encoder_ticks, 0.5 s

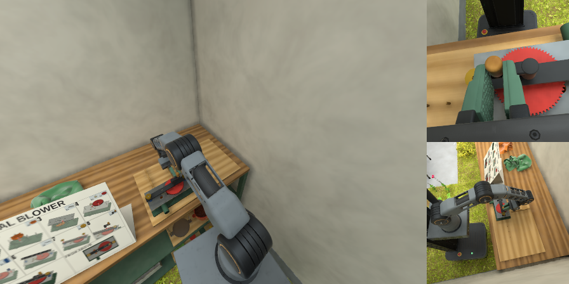R joints -10 59 66 1 112 2, 477 75 130, -84 -12 -53, -14 99 -1, 14. Torso joints 523. Base. Camera 12 125 737, 64 -37 -67, -50 -87 0
1938,2722,2801,2064,3327,2070,14,523,0,0,2048

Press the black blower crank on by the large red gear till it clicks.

1938,2736,2795,2064,3319,2070,0,522,0,0,2048
